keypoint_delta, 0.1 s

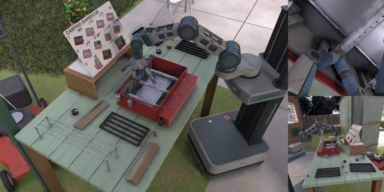R -46 1073 1201, -1 100 0, -51 -1 -86, 0, tips 0 -7 157, 114 0 146, 0 8 157, -115 0 146. Base. Camera 1167, -1 72 69, 100 1 0

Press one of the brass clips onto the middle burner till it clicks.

R499504499505500504500500496t500506498i501500500m500492496r500500500 B500500500
